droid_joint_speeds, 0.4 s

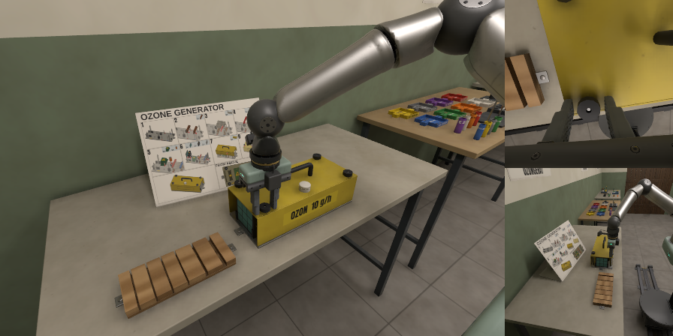R joints 19 55 60 100 -56 59 -113, 535 194 116, 0 0 -100, -8 -100 0, 38. Torso joints 573. Base. Camera 129 468 511, 74 -44 -51, -52 -85 -1

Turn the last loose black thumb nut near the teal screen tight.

[0.07, 0.10, 0.14, 0.00, -0.13, 0.11, -1.03, 1.00, 0.000, 0.000, 0.000, 0.000]
